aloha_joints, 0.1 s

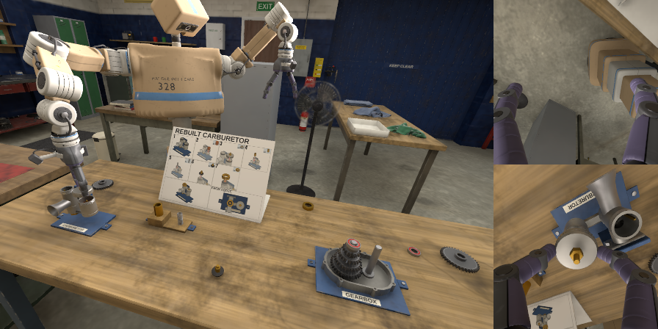R joints 101 30 -126 65 -65 21 -78, 479 -360 146, 0 1 -100, -91 -42 0, 46, tips 0 -31 146, 0 32 146. L joints -18 139 32 109 -77 44 -133, 326 391 393, 0 0 -100, 0 -100 0, 126, tips 0 75 146, 0 -74 147. Torso joints 609. Base. Camera 1206 -118 544, -83 35 -44, 36 93 5
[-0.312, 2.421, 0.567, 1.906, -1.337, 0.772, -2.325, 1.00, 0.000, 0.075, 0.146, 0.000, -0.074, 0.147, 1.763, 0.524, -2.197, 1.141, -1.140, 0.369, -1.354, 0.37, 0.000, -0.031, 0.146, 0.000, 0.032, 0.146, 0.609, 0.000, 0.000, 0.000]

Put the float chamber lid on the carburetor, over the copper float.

[-0.312, 2.420, 0.567, 1.906, -1.337, 0.772, -2.325, 1.00, 0.000, 0.075, 0.146, 0.000, -0.074, 0.147, 1.757, 0.527, -2.194, 1.148, -1.135, 0.360, -1.348, 0.25, 0.000, -0.015, 0.142, 0.000, 0.006, 0.139, 0.609, 0.000, 0.000, 0.000]
